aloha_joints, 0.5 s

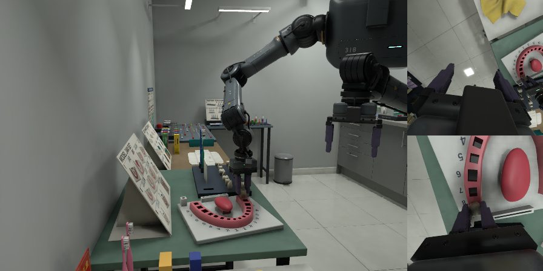R joints 19 59 -57 91 -56 -29 -123, 331 -387 71, 0 0 -100, 71 -71 0, 26. L joints 23 -10 -37 91 15 -115 24, 462 -33 299, 0 0 -100, 0 -100 0, 94. Torso joints 679. Base. Camera 1256 -13 467, -85 -50 -18, -51 86 -1
[0.395, -0.170, -0.651, 1.583, 0.259, -2.011, 0.427, 1.00, 0.338, 1.030, -0.991, 1.584, -0.978, -0.512, -2.145, 0.28, 0.679, 0.000, 0.000, 0.000]

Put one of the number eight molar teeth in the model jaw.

[0.395, -0.170, -0.651, 1.584, 0.259, -2.012, 0.427, 1.00, 0.336, 1.002, -1.005, 1.533, -0.946, -0.510, -2.181, 0.42, 0.679, 0.000, 0.000, 0.000]
